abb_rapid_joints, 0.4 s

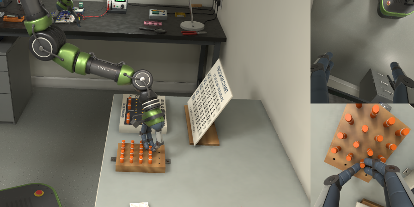R joints 33 11 68 -34 -53 -121, 462 -531 50, 0 0 -100, -21 98 0, 6, tips 0 -12 145, 12 12 147, -12 11 146. L joints 41 33 50 -27 -113 -45, 442 593 138, 0 0 -100, -100 0 0, 126, tips 0 75 145, 12 -74 147, -12 -74 147. Torso joints 845. Base. Camera -85 -1659 895, 39 79 -47, 91 -41 5
T_ROB_R: MoveAbsJ [33.4,11.1,67.9,-34.2,-53.4,-120.8], vmax, fine, tool0;
T_ROB_R: g_MoveTo 6.3;
T_ROB_R: Set_thumb [0.0,-11.8,145.4];
T_ROB_R: Set_index [11.5,12.0,146.5];
T_ROB_R: Set_middle [-11.5,11.1,146.2];
T_ROB_L: MoveAbsJ [40.8,32.6,50.4,-27.1,-113.0,-44.8], vmax, fine, tool0;
T_ROB_L: g_MoveTo 126.1;
T_ROB_L: Set_thumb [0.0,75.2,145.4];
T_ROB_L: Set_index [11.5,-74.1,146.5];
T_ROB_L: Set_middle [-11.5,-74.1,146.5];
Set_torso [845.0];
Set_base [0.0,0.0,0.0];

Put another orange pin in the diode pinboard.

T_ROB_R: MoveAbsJ [33.3,9.5,75.4,-32.1,-58.5,-124.5], vmax, fine, tool0;
T_ROB_R: g_MoveTo 0.0;
T_ROB_R: Set_thumb [0.0,-1.6,141.1];
T_ROB_R: Set_index [11.5,2.0,143.4];
T_ROB_R: Set_middle [-11.5,4.0,143.6];
Set_base [-0.1,-0.1,0.0];
